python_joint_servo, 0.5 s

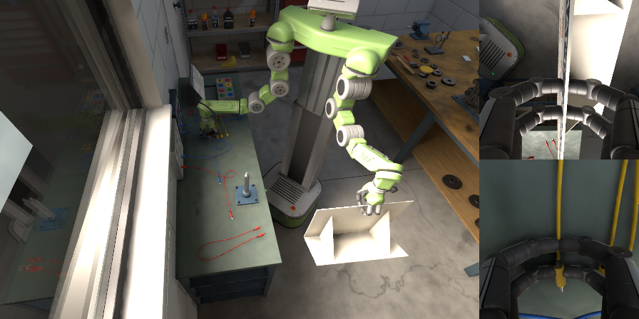R joints 51 -9 40 59 144 111 -46, 333 -507 -4, 0 0 -100, -76 66 0, 0, tips 19 -5 128, 18 5 129, -18 10 128, -18 -10 128. L joints 46 -18 88 47 111 158 -69, 366 493 241, 0 1 -100, 70 72 1, 0, tips 18 13 129, 18 -2 128, -18 -2 129, -18 13 129. Torso joints 762. Base. Camera 1126 437 1250, -48 -41 -78, -64 77 -1
right.servo_j([0.890, -0.153, 0.707, 1.033, 2.515, 1.933, -0.802])
right.gripper.move(0.000)
right.move_thumb(0.019, -0.005, 0.128)
right.move_index(0.018, 0.005, 0.129)
right.move_middle(-0.018, 0.010, 0.128)
right.move_ring(-0.018, -0.010, 0.128)
left.servo_j([0.802, -0.307, 1.538, 0.813, 1.933, 2.766, -1.213])
left.gripper.move(0.000)
left.move_thumb(0.018, 0.013, 0.129)
left.move_index(0.018, -0.002, 0.128)
left.move_middle(-0.018, -0.002, 0.129)
left.move_ring(-0.018, 0.013, 0.129)
torso.move(0.762)
base.move(0.000, 0.000, 0.000)

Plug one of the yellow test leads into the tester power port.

right.servo_j([0.952, -0.200, 0.798, 1.084, 2.503, 2.078, -0.839])
right.move_thumb(0.019, 0.014, 0.112)
right.move_index(0.018, -0.025, 0.102)
right.move_middle(-0.018, -0.018, 0.105)
right.move_ring(-0.018, 0.018, 0.105)
left.servo_j([0.803, -0.312, 1.541, 0.818, 1.934, 2.766, -1.213])
left.move_thumb(0.018, 0.003, 0.122)
left.move_index(0.018, 0.015, 0.113)
left.move_middle(-0.018, 0.015, 0.114)
left.move_ring(-0.018, -0.005, 0.117)
